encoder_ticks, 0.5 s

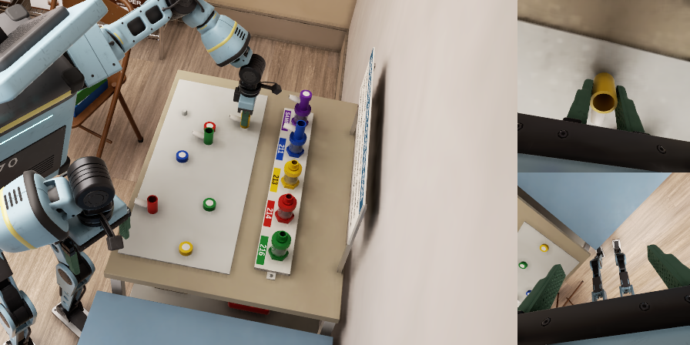R joints 123 15 -76 76 -78 111 -115, 495 -62 426, 0 0 -100, 0 -100 0, 110. L joints 64 103 -93 81 110 -48 5, 194 722 38, 0 0 -100, 56 -83 0, 29. Torso joints 476. Base. Camera 1117 -453 1534, -38 53 -76, 73 68 11
3453,2215,1188,2911,1158,3315,745,110,2776,3217,993,2975,3298,1501,2100,29,476,0,0,2048

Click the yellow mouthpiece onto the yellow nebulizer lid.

3453,2214,1188,2909,1157,3315,744,110,2780,3253,1053,3014,3270,1447,2129,18,476,0,0,2048
